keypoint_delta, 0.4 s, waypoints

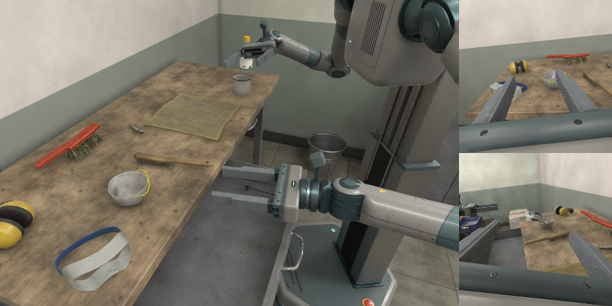R 49 376 1109, -51 9 -86, -82 24 52, 128. L -11 442 511, -97 7 25, 25 -4 97, 74. Camera 1532, 0 58 82, 100 -1 0

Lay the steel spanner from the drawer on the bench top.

R500501501500499499500499499 L534554617518582476527578540
